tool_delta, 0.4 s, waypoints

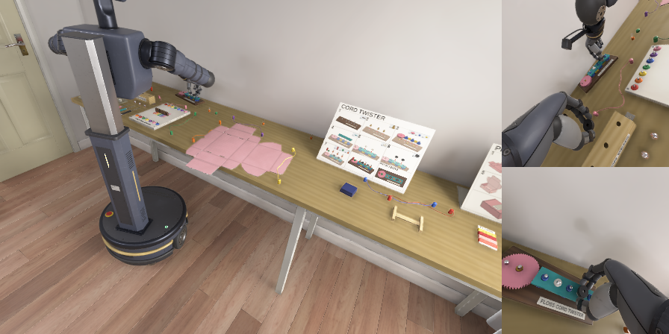R -349 665 1744, 0 100 0, 77 0 64, 22, tips 15 29 123, 23 66 125, 5 66 124, -10 43 55, -22 42 51. L -660 591 1709, 0 100 0, -84 1 -54, 19, tips 15 -30 125, 24 -63 125, 6 -64 126, -9 -41 62, -21 -39 57. Base. Camera 723, 5 59 81, 100 -8 0

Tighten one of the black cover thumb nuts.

R500501499500500483507t500495501i500502500m501502501r500498506l501498505 L500500500500500500485t500497499i500502499m500502500r500500500l500500500 B500500500
